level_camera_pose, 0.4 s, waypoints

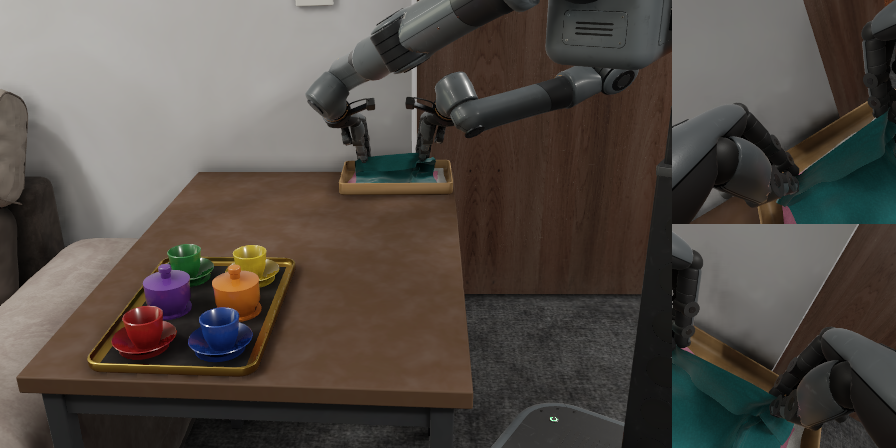R 180 517 1664, -22 96 15, 4 -14 99, 0, tips 16 40 124, 24 51 125, 6 49 125, -14 43 57. L 45 518 1676, 24 97 9, -17 14 -98, 0, tips 17 -38 124, 24 -50 125, 6 -48 125, -14 -43 56. Base. Camera 584, -2 38 92, 100 4 0
R545629666478596515504486599000t500500500i500500500m500500500r500500500 L511630669524597509483514402000t500500500i500500500m500500500r500500500 B500500500

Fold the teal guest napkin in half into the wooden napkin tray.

R545631661480597510504490599000t503526489i499485493m500488493 L511632664521598506482510402000t504473488i499515493m500512493r500501501
